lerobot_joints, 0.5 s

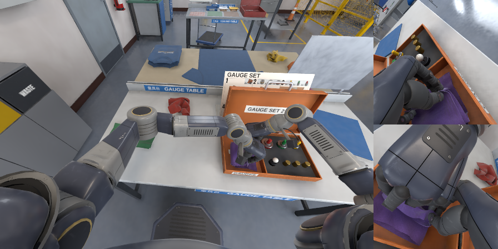R joints 67 65 -86 85 97 -79 -71, 448 -256 51, 0 -3 -100, 9 100 -3, 0, tips 18 43 122, 23 58 125, 6 55 125, -10 43 56, -22 42 51. L joints -12 71 -88 70 82 -48 -18, 361 -248 52, 0 -3 -100, 9 99 -3, 0, tips 13 -37 125, 20 -52 126, 6 -50 126, -10 -43 56, -22 -42 51. Torso joints 553. Base. Head 5 52. Camera 109 4 607, 61 6 -79, 9 -100 0
{"right_j1.pos": 66.7, "right_j2.pos": 65.1, "right_j3.pos": -85.8, "right_j4.pos": 85.2, "right_j5.pos": 97.5, "right_j6.pos": -78.7, "right_j7.pos": -70.5, "right_grip.pos": 0, "right_thumb_x.pos": 17.5, "right_thumb_y.pos": 42.7, "right_thumb_z.pos": 122.0, "right_index_x.pos": 23.1, "right_index_y.pos": 57.9, "right_index_z.pos": 125.2, "right_middle_x.pos": 5.5, "right_middle_y.pos": 55.0, "right_middle_z.pos": 124.6, "right_ring_x.pos": -9.7, "right_ring_y.pos": 43.0, "right_ring_z.pos": 55.8, "right_little_x.pos": -22.1, "right_little_y.pos": 42.0, "right_little_z.pos": 50.7, "left_j1.pos": -11.8, "left_j2.pos": 70.6, "left_j3.pos": -87.5, "left_j4.pos": 70.0, "left_j5.pos": 81.6, "left_j6.pos": -47.8, "left_j7.pos": -18.0, "left_grip.pos": 0, "left_thumb_x.pos": 13.2, "left_thumb_y.pos": -36.6, "left_thumb_z.pos": 125.5, "left_index_x.pos": 20.4, "left_index_y.pos": -52.0, "left_index_z.pos": 126.0, "left_middle_x.pos": 6.3, "left_middle_y.pos": -50.0, "left_middle_z.pos": 125.8, "left_ring_x.pos": -10.3, "left_ring_y.pos": -43.0, "left_ring_z.pos": 56.1, "left_little_x.pos": -21.8, "left_little_y.pos": -41.6, "left_little_z.pos": 51.1, "t1.pos": 552.8, "forward.pos": 0.0, "left.pos": 0.0, "turn_left.pos": 0.0, "pan.pos": 5.0, "tilt.pos": 52.0}

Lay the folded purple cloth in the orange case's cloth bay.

{"right_j1.pos": 64.8, "right_j2.pos": 68.8, "right_j3.pos": -87.7, "right_j4.pos": 88.1, "right_j5.pos": 91.9, "right_j6.pos": -79.0, "right_j7.pos": -64.3, "right_grip.pos": 0, "right_thumb_x.pos": 18.3, "right_thumb_y.pos": 60.4, "right_thumb_z.pos": 114.0, "right_index_x.pos": 21.1, "right_index_y.pos": 45.0, "right_index_z.pos": 120.1, "right_middle_x.pos": 5.2, "right_middle_y.pos": 44.9, "right_middle_z.pos": 119.4, "right_ring_x.pos": -9.8, "right_ring_y.pos": 43.2, "right_ring_z.pos": 55.7, "right_little_x.pos": -21.7, "right_little_y.pos": 42.0, "right_little_z.pos": 50.6, "left_j1.pos": -8.2, "left_j2.pos": 65.0, "left_j3.pos": -85.3, "left_j4.pos": 72.0, "left_j5.pos": 82.3, "left_j6.pos": -40.9, "left_j7.pos": -23.9, "left_grip.pos": 0, "left_thumb_x.pos": 18.4, "left_thumb_y.pos": -68.1, "left_thumb_z.pos": 111.8, "left_index_x.pos": 19.4, "left_index_y.pos": -37.0, "left_index_z.pos": 119.0, "left_middle_x.pos": 4.4, "left_middle_y.pos": -37.1, "left_middle_z.pos": 118.4, "left_ring_x.pos": -10.6, "left_ring_y.pos": -42.7, "left_ring_z.pos": 55.8, "left_little_x.pos": -21.3, "left_little_y.pos": -41.3, "left_little_z.pos": 51.3, "t1.pos": 552.8, "forward.pos": -0.1, "left.pos": 0.1, "turn_left.pos": 0.0, "pan.pos": 5.0, "tilt.pos": 52.0}
